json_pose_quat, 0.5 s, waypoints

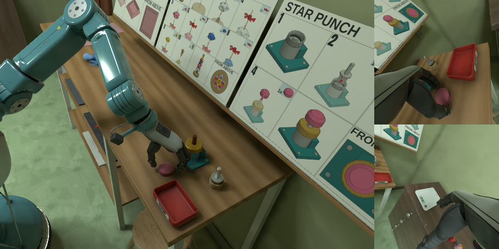R 567 -27 273, 0 0 -100, 100 0 0, 96, tips 15 -12 123, 21 106 124, 4 106 125. L 626 376 26, -1 0 -100, -89 -45 1, 55, tips 15 -12 125, 24 -82 125, 6 -82 125. Base. Camera 900 -24 581, -37 67 -64, 84 54 8
{"right": {"position": [0.567, -0.027, 0.273], "rotation": [0.000, -0.707, -0.707, 0.000], "gripper": 0.096, "thumb": [0.015, -0.012, 0.123], "index": [0.021, 0.106, 0.124], "middle": [0.004, 0.106, 0.125]}, "left": {"position": [0.626, 0.376, 0.026], "rotation": [0.001, 0.853, -0.522, -0.003], "gripper": 0.055, "thumb": [0.015, -0.012, 0.125], "index": [0.024, -0.082, 0.125], "middle": [0.006, -0.082, 0.125]}, "base": [0.000, 0.000, 0.000]}

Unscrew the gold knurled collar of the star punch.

{"left": {"position": [0.636, 0.405, 0.111], "rotation": [0.000, 0.829, -0.559, -0.002], "gripper": 0.061, "thumb": [0.015, -0.009, 0.125], "index": [0.024, -0.084, 0.125], "middle": [0.006, -0.085, 0.125]}}
